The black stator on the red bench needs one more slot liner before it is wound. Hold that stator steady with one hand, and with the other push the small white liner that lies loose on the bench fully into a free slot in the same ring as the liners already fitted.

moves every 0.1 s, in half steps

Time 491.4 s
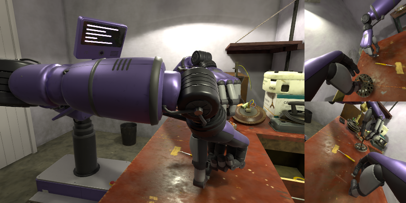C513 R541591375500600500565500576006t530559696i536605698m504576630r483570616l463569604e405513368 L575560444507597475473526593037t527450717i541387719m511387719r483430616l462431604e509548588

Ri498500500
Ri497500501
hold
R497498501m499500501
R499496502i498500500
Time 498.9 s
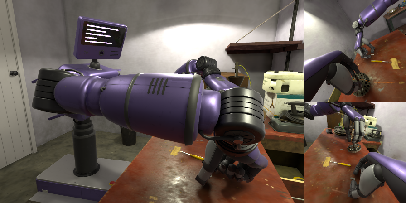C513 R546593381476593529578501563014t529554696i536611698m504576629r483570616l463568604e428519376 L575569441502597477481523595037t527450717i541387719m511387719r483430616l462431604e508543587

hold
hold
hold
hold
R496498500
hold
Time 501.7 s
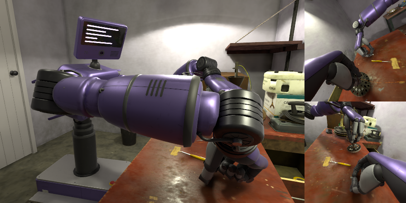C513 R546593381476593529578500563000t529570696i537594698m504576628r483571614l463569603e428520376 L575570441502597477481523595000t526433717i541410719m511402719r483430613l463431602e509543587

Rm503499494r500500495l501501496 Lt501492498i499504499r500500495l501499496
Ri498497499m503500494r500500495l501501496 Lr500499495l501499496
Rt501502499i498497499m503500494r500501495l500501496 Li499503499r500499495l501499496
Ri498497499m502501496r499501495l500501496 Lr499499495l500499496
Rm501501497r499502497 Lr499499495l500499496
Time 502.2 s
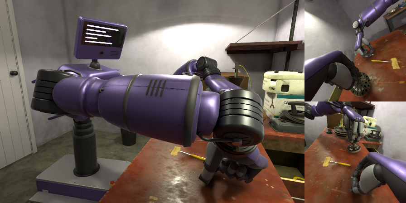C513 R546593381476593529578500563000t529570696i534594698m509576618r483571606l463571595e428520376 L575570441502597477481523595000t526432717i541411719m511402719r483429605l463429595e509543587

Rt500503499m501501499r499502498
R494490503498500499500 Lm499505498r500499496l500499496
R494482506498500496500i499497499
R494472510493498491500m501500500 Lr500498498l500499498
R494470515490494485500m501500499
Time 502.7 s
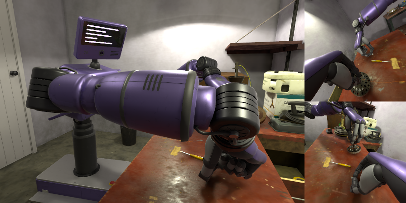C513 R546590382479594527577499563000t528570696i532594698m510577617r482573604l462571594e424518374 L575570441502597477481523595000t527432717i541411719m511403719r483428599l462427590e509543587

R493466524485492478500 Lr499497499
R492466530483490474500i500496498r500501498l501500499
R491468534481488473500t501505498m500501498r500501497l500501498
R495474536481488473500i501495498m500501496r500501496l500501497
R497480537484488472500t500506497i501494497m500501496r499502496l500501497
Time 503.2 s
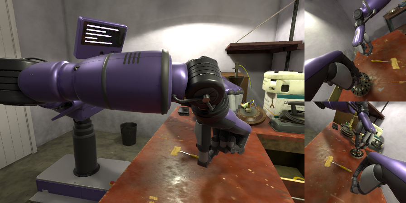C513 R546583388499600508570495571000t528570696i532594698m511578614r483573601l462572592e407512368 L575570441502597477481523595000t527432717i541411719m510403719r482425598l461427589e509542587

R497480537484488472500m500501497
R496482539484488472500m500501498r500502498l501501498
R495484541486488473500l501501499
R495488541486488473500m500500499
R497490540486486473500
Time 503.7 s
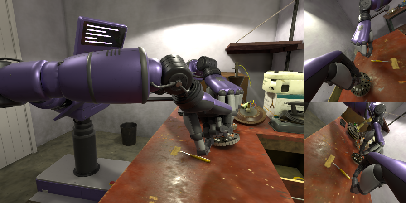C513 R548579398525596491560492579000t527570696i532594698m511579610r483575598l462573589e392513364 L575570441502597477481523595000t527432717i541411719m510403719r482425598l461427589e509543587

R498492543483486474500
R498494543483488474500 Lt500492497r500499499
R498496543483488474500r499500499
R499496541483486474500
R501498542485486475500 Lt499496499i500501500m500504499
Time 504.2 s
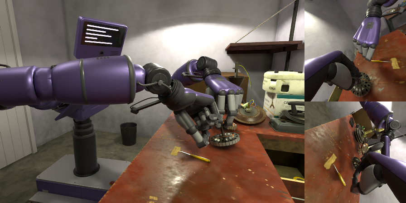C513 R550577409550583477549494587000t527570696i532594698m511579610r482575598l462574589e383516362 L575570441502597477481523595000t527431717i541411719m510403719r483425598l461427589e509543587

R500500544486486473500
R503502543483486474500
R503504543481486473500 Lt500495499r499500500
R506504545483486474500
R505506547483486474500e519512499
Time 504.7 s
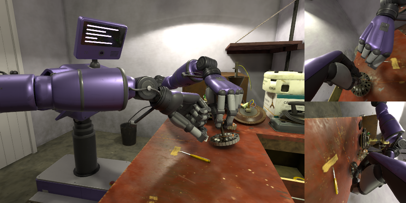C513 R554576420572563471538499592000t527570696i532594698m511579610r482575598l461574589e379519361 L575570441502597477481523595000t526432717i541411719m511403719r482425598l461427589e509543587

R508508546483486474500e523512500 Lt499495498
R508512546483488474500e532522500 Lt499494498m500504498
R510512546484488477500e533524499 Lt499493498
R513516545485486478500e539528500 Lt499495499
R519516543488488481500
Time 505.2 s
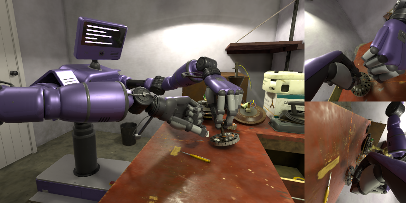C513 R558577432587539470530508595000t527570696i532594698m511579610r482575598l461574589e383526360 L575570441502597477481523595000t526432717i541411719m511403719r482425598l461427589e509544587

R527516546492492486500 Lt499494498
R533518543496494491500e573510510 Lt499495498
R537520531e571496514
R532516516e562492513
R523512504e547494511
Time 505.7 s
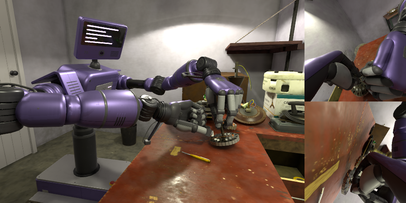C513 R567581442590531471527510596000t527570696i532594698m511579610r482575598l461574589e395528362 L575570441502597477481523595000t526432717i541411719m511403719r482425598l461427589e509543587

R514508499500498500500e534494509
hold
Rt501505498i501496498
Rt501504498
Rt501503499i500497499m500499502r500499502l501499502
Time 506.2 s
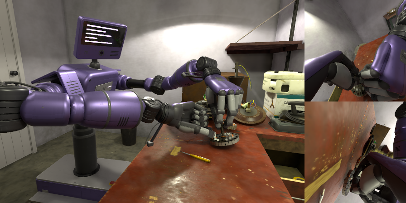C513 R569582442591531472526510596000t527570696i532594698m511579610r482575598l461574589e397527362 L575570441502597477481523595000t526432717i541411719m511403719r482425598l461427589e509543587

Rm500499504r500499503l501498503
Rm500499505r500499504l501498503
R496498500504498500500m500500504r500499503l501499502
R494498499509496501500
R493498496507496500500
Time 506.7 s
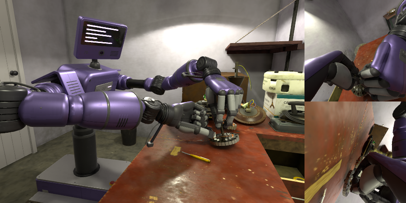C513 R569582442591533474525507597000t527570696i532594698m511577615r482573603l462571593e396527362 L575570441502597477481523595000t526432717i541411719m511403719r482425598l461427589e509543587

R497500498
Rm500500501l501500501
R498500499500500500500
R498498499
Rm500500501
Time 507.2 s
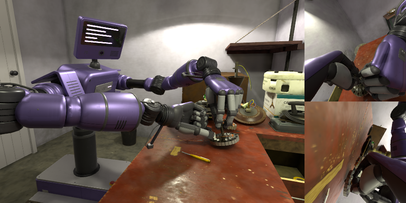C513 R569583441591533476524505597000t527570696i532594698m511577616r482573603l462571594e395528362 L575570441502597477481523595000t526432717i541411719m511403719r482425598l461427589e509543587

hold
hold
R496500500
R495502501
hold
R498500499
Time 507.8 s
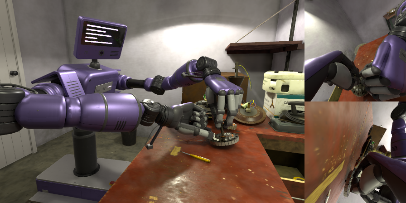C513 R568583441591533476524505597000t527570696i532594698m512577616r482573603l462571594e394528362 L575570441502597477481523595000t526432717i541411719m511403719r482425598l461427589e509543587

R500502500
hold
R499502502
R498502499
R498502499t502503499
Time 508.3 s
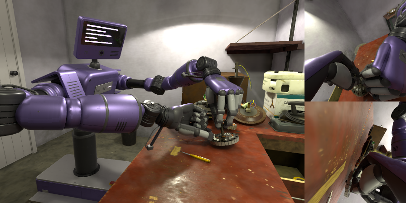C513 R569584441591533476524505597000t527570696i532594698m512577616r482573603l462571594e395529362 L575570441502597477481523595000t526432717i541411719m511403719r482425598l461427589e509543587

hold
hold
L496498502
Rr500500501
Rt502502499i501499499m500500503r500499502l501499502
R497498501t502497499i500504499m500500504r500499503l501497505
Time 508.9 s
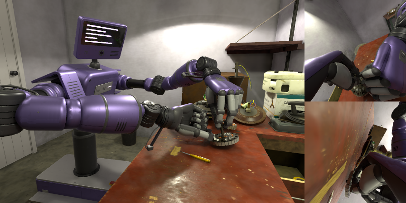C513 R569585441591533476524505597000t528570696i532594698m512577617r483573605l462571595e395529362 L575570441502597477481523595000t526432717i541411719m511403719r482425598l461427589e509543587

Rt501493500i499507500m500496508r499501506l501497506
Ri499507500m499497508r500501506l501498505
Rt500494500r500500503l501500503
Rm500501503r500499503l501500503
Rm500502502
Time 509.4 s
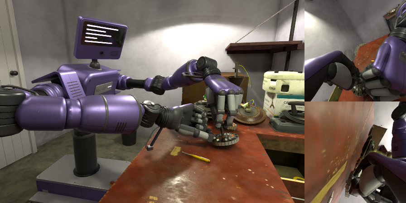C513 R569585441591533476524505597000t529562695i531602698m511574627r482573612l463568602e395529362 L575570441502597477481523595000t526432717i541411719m511403719r482425598l461427589e509543587

Rt501500500m500502502r500499502l500501502
R496496502m500502502r500499502
R495494504r500499502
R494490503r500499502l501500500
R493488500t500501500
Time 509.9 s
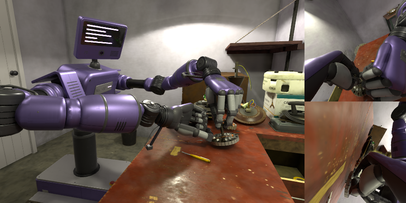C513 R568584442591533476524505597002t530562695i531602698m511576629r482571615l462568604e394529362 L575570441502597477481523595000t526432717i541411719m511403719r482425598l461427589e509543587

R495490501
hold
hold
R498498499
hold
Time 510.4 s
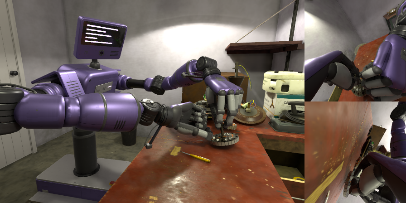C513 R567583442591533476524505597001t530562695i531602698m511576629r483571616l463568604e394528362 L575570441502597477481523595000t526432717i541411719m511403719r482425598l461427589e509543587

hold
R502492485496502502500e521482508 Le489494484
R505486473493502505500e523462511
R504490477494502506500
R503496488
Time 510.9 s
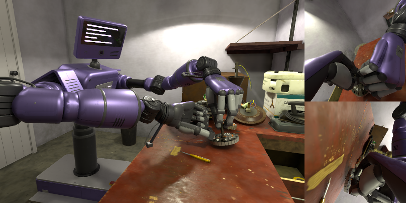C513 R568581438591534474524509597001t530562695i531602698m511576629r483571616l463568604e394523362 L575570441502597477481523595000t526432717i541411719m511403719r482425598l461427589e508542587

R500508496
R501508498
R500508500
R500508500i499500500
R498508499
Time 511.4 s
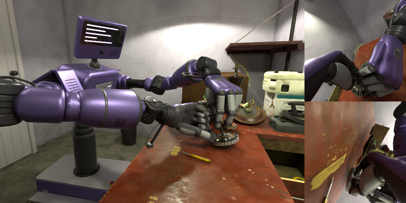C513 R569583437590535473525510596000t530562695i531602698m511576629r483571616l463568604e395524362 L575570441502597477481523595000t526432717i541411719m511403719r482425598l461427589e509543587

Lt500494498
Lt500492498m500505498r500499499
hold
hold
Ri500499500m499500501
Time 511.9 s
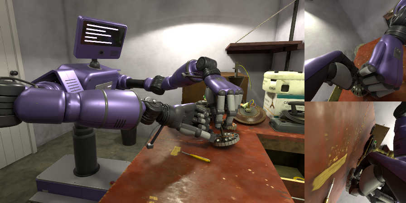C513 R569584437590534473525510596001t530562695i531602698m511576629r483571616l463568604e395524362 L575570441502597477481523595000t526432717i542410719m511403719r482425598l461427589e509543587

Li499502499
hold
Ri501499500m499500500
hold
Rm499500500
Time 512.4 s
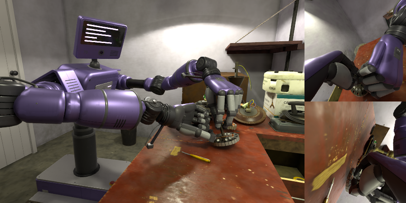C513 R569584437590534473525509596000t530562695i532602698m510576630r483571616l463568604e395524362 L575570441502597477481523595000t526432717i541410719m511403719r482425598l461427589e509543587

Rm499500500
hold
R495496501m499500500
R494490503m498500500
R491484504
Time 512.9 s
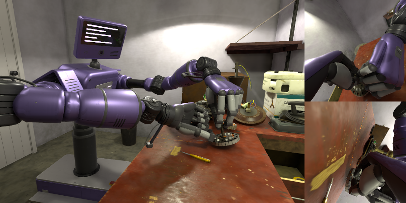C513 R568583437590535473525510596000t530563695i532601698m509576630r483571616l463568604e394523362 L575570441502597477481523595000t526432717i541410719m511403719r482425598l461427589e509543587

R485482505i502501500m498500500
R481484509m498500500 Lt499495498i500501500m500504498
R480490511
R486494508i501500500
Rm499500500
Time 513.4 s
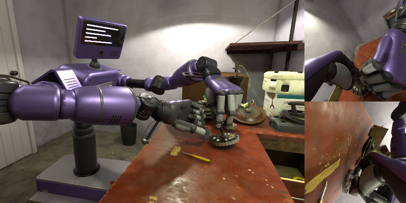C513 R564580439590534473525510596000t530563695i535602698m507576630r483571616l463568604e391522362 L575570441502597477481523595000t526432717i542410719m511403719r482425598l461427589e508543587

hold
hold
R497498498498494499500t499495500i499504500
R494500494497488498500t500492501i499507500 L496498502501500498500e494484487
R493502491496486500500t500493500 L495498501e494482490
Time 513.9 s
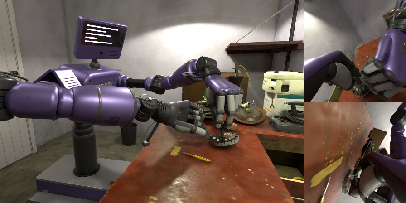C513 R564581439592533478519511598009t529557696i534608698m506576630r483571616l463568604e390520362 L575570441503597477481523595000t526432717i542410719m511403719r482425598l461427589e509542587

R497502489496486500500 L496498502501498498500t500494498
R501494491496486500500t500499500 Lt500493498i499502499m500505498
R497498489496486502500e544398540 L495498501501500498500t500495498m500504498
R502496485493482500500e554378555 L493498500502500497500t500495499i500501500
R503496479490476501500e566382562 L491498499503498495500t500494498e494486490
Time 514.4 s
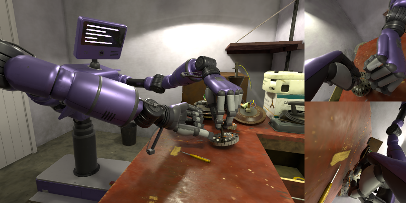C513 R564580437595529495501514599012t529555696i534609698m506576630r483571616l463568604e391499368 L574570441505598479481522596000t526432717i542410720m511403719r482425598l461427589e509541587

R506500478487472502500 L491498499504498493500e492484493
R506500482487470502500 L495496501504498493500i499502499e491486492
R508502486487470502500 L491498499504498493500t500493498m499505498e490488489
R510500487487472502500 L493498500505498491500i499503499e489486487
R513500486488472500500 L494498499505498491500t500492498
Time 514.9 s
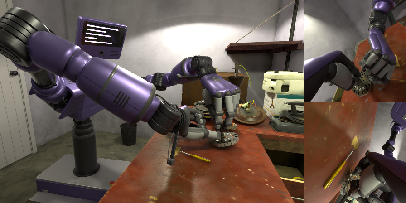C513 R565580435593529523469524592012t529555696i534609698m506576630r483571616l463568604e405483380 L574570440513598484480519596000t527431717i541410719m511403718r482425598l461427589e510536589

R514500487488472500500 L494498499504498493500m500505498e489484480
R518502490488470500500e591518530 L494500499505498496500e487482483
R521498492489470498500e587538521 L495498501505498496500e485486482
R518500492492476498500e574544513 L495498501502500497500e491492481
R515502495494486499500e558542508 L495500501e491494481
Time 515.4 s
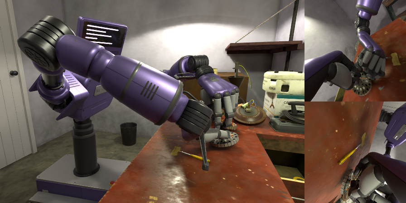C513 R569581433583532547444531577012t529555696i534609698m506576630r483571616l463568604e421486385 L573570440518597487479517596000t527431717i541410719m511403718r482425598l461427589e510532590

R508500498497494498500i499500500 L496498502503500499500
R502498501 L496498502
Lt499496498i499502499m500504498
Lt499496499
Li500501500
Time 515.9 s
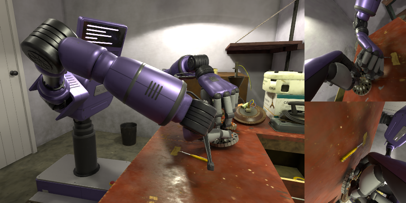C513 R570581433582531547444532576012t529555696i534609698m506576630r483571616l463568604e423488385 L573570440518598488479516596000t526431717i541411719m511403718r482425598l461427589e510530590

Lm500503499
Lr499500500
hold
hold
hold
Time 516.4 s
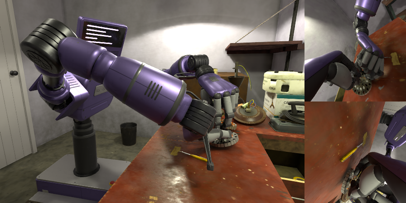C513 R570581433582531547444532577012t529555696i534609698m506576630r483571616l463568604e423488385 L573570440518598488479516596000t526431717i542410720m511403718r482425598l461427589e510530590

R492498498
R484502495
R487504495i500500499 Li499502499
R495506497
R498508499 L496500500
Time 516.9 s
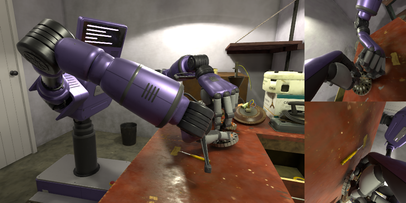C513 R568582432582531547444532577012t529555696i534609697m506576630r483571616l463568604e421489384 L573570440518598488479516596000t526431717i541410719m511403718r482425598l461427589e510530590

R500506500 L496500500501500498500e487498479
R500504500i500500501 L494500499502500497500t500494498r500499500e487492479
R500504500 L494500499503500495500t500493498i499502499m500504499e486492480
R500504500 L493500500504500498500t500494498r500499499e483496478
Ri499500500 L496500500504500498500t500494498i499503499e481498477
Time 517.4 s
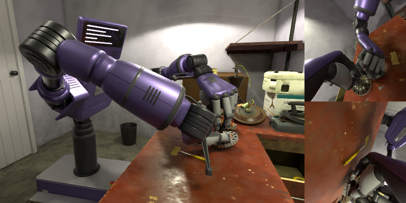C513 R569584432582531547444532576012t529555696i534609698m506576630r483571616l463568604e422490384 L572571439521597491479514597000t526431717i541410719m511403719r482424598l461427589e509526589

R500502500i498500500 L497500501t500493498e484500479
R500502500 L496500502t500494498e488502481
Ri498500500 L496500502500500500500t500495498i500502499
Lt500494498i499503499
Rm499501501 Lt500493498
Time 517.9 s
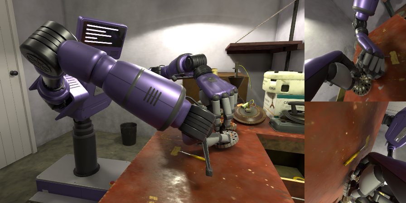C513 R569585432582531547444532577012t529555696i533610698m506575629r483571616l463568604e423490384 L572571439522597491480513597000t527431717i541410719m511403719r482424598l461427589e508524589

Ri498499499
Rm498501501
R499492502
R499488502
R502486504i501500500m498501501e522516506
R505490503i503500500e526524503
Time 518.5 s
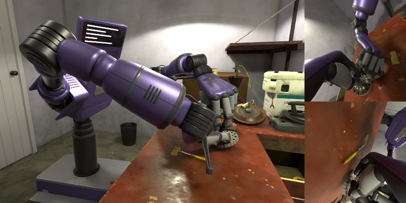C513 R570583433582531547444532577012t529555696i533610698m505575629r483571616l463568604e422490384 L572571439521597491480513597000t526431717i541410720m511403719r482424598l461427589e508524589

R506494501m498501501e530530501 Lt500494498
R506496501i502499500e530530501 Lt500493498
R504500500
R502504501
R500506500i498500500m501500500
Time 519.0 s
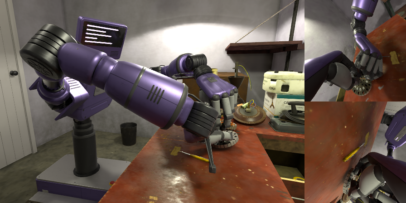C513 R571583433582532548444532576012t529555696i537609698m503576630r482571616l463568604e423492383 L572571439521597491480513597000t526431717i541410720m511403719r482424598l461427589e508524589

R501508498i496500500m502500500
R503510499i495500501m503500500 Lt500495499
R503508502i495500501 Lt499496499i500502499m500503499
R502506501i496501501m502501501 Lt500495499
Ri497501501 Lt500494498i499503499m500504498
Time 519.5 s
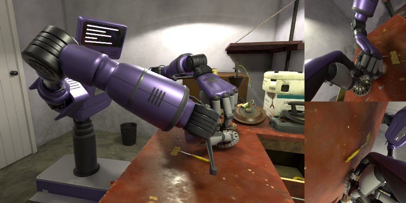C513 R572584433582531548444531576011t529555696i531609698m507574628r482571616l463568604e424493383 L573571439522597491480513597000t526431717i542410719m511403719r482424598l461427589e508524589

Ri496500501m501502502 Lt500493498
Ri496500501
hold
R496496502i497498500m500502502
R492490502
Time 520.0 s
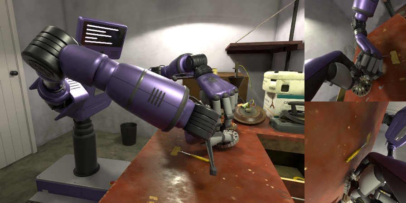C513 R572584433582531547444531577012t529554696i529611699m509574628r482571616l463568604e424493383 L573571439522597491479513597000t526431717i541411719m511403719r482424598l461427589e508524589

R490486501i496497499m501502502
R487482499i499497498
R479486500i500497498m501502502
R473490498 L495498501
R470494496
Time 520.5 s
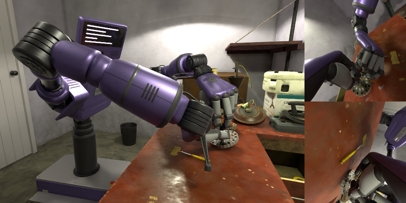C513 R568581432583531547444532577013t529555696i530611698m511576629r482571616l463568604e419491381 L573571439521597491480513597000t526431717i541411719m511403719r482424598l461427589e508524589

R471496497i500499500
R482496499
hold
R498498499
Lt501495498
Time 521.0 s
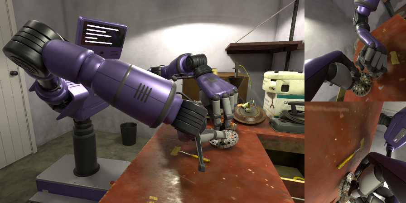C513 R564581432583531547444532577012t529555696i530611698m511576629r482571616l463568604e415490380 L572571439521597491480513597000t526431717i541411719m511403719r482424598l461427589e508524589

R496496500i501499499 Lt501494498
R487494499 L497498505498500499500t501495498i500502499
R476488498i500499500 L496498507496502500500t501496499i500501499e503508502
R460476493 L498498511493502500500e511510513
R446466489 L497498512490504501500t501495499e518520524
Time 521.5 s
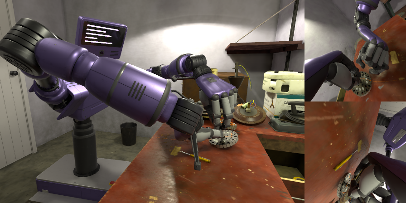C513 R559578431583531547444532577012t529555696i530610698m511576630r482571616l463568604e410489378 L572571440522597489480516597000t527431717i542411719m511403719r482424598l461427589e510523593

R446458482 L500498516487506502500t501494498i499502499e523524532
R454454480 L503498518485506503500t501493498i499503499m499505498e526530538
R465456480499498502500 L503498518485504505500e522532534
R473464482 L503500518487504506500e518534524
R485474486 L504498514490504506500e511528516
